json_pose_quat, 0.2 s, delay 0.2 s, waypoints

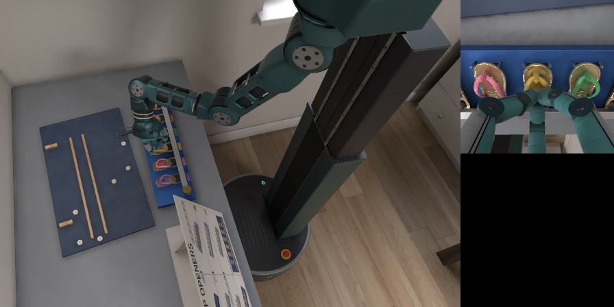R 428 -159 70, -19 -1 -98, -44 -89 9, 1, tips 0 -8 153, 7 4 154, -8 5 153. Base. Camera 419 488 1135, -19 -46 -87, -97 24 9
{"arm": {"position": [0.428, -0.159, 0.070], "rotation": [0.027, 0.969, -0.229, -0.091], "gripper": 0.001, "thumb": [0.000, -0.008, 0.153], "index": [0.007, 0.004, 0.154], "middle": [-0.008, 0.005, 0.153]}, "base": [0.000, 0.000, 0.000]}

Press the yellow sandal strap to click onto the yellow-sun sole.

{"arm": {"position": [0.428, -0.159, 0.060], "rotation": [0.026, 0.969, -0.228, -0.090], "gripper": 0.000, "thumb": [0.000, -0.002, 0.151], "index": [0.000, 0.000, 0.150], "middle": [-0.003, 0.002, 0.150]}}
